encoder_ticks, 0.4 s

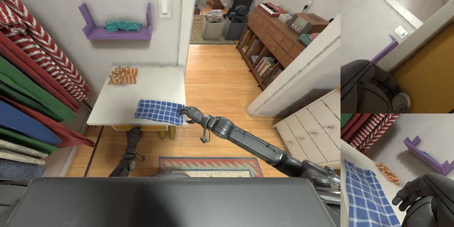R joints 12 52 -47 123 26 -20 18, 431 -76 891, 36 39 -85, 57 63 53, 41, tips 13 12 105, 18 66 105, 3 66 105, -10 66 102, -23 68 92. L joints -19 17 -18 79 26 43 -12, 420 198 742, 87 -10 -49, -48 5 -87, 15, tips 12 -26 104, 17 -55 105, 3 -53 105, -10 -49 102, -23 -51 92. Torso joints 753. Base. Head 0 57. Camera 122 0 1414, 54 0 -84, 0 -100 0
2186,2635,1511,3443,2344,1817,2247,41,13,12,105,18,66,105,3,66,105,-10,66,102,-23,68,92,1835,2241,1844,2950,2345,2532,1907,15,12,-26,104,17,-55,105,3,-53,105,-10,-49,102,-23,-51,92,753,0,0,2048,2049,2700

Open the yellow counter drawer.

2184,2635,1513,3445,2342,1817,2248,41,13,13,105,18,66,105,3,66,105,-10,66,102,-23,67,92,1816,2242,1846,2963,2344,2540,1904,1,16,-52,93,17,-38,99,3,-46,102,-10,-49,102,-23,-51,92,753,0,0,2048,2049,2699
